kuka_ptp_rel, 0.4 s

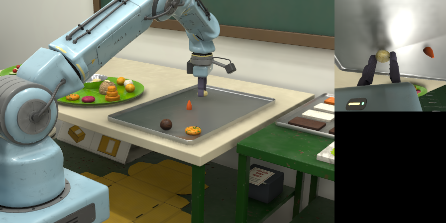R joints 8 57 24 64 -43 74 -118, 715 42 33, 0 0 -100, -91 -41 0, 31. Torso joints 403. Camera -417 -755 435, 73 60 -32, 63 -77 0

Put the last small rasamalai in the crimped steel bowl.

PTP_REL {A1 -0.11, A2 -0.90, A3 0.01, A4 -0.72, A5 -0.09, A6 1.85, A7 -1.01}
GRIP(30.1)
